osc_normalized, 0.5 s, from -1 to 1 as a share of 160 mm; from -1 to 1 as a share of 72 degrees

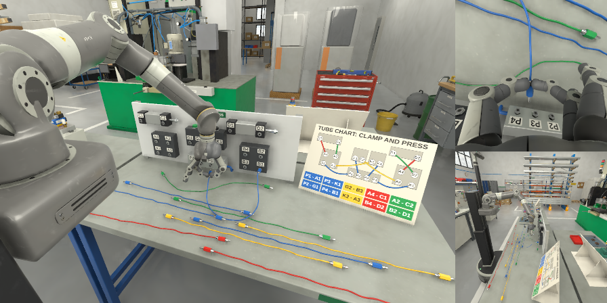R 624 -118 853, -1 1 -100, -8 100 1, 2, tips 0 -15 158, 30 98 175, 0 11 160, -30 96 176. Base. Camera -166 -378 1392, 87 19 -45, 21 -98 -2

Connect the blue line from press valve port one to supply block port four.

[0.223, -0.064, -0.075, -0.003, -0.002, -0.153, 1.00, 0.000, 0.000, 0.000, 0.000, -0.027, 0.015, 0.000, 0.000, 0.000, 0.000, 0.000, 0.000, 0.000, 0.000, 0.000]
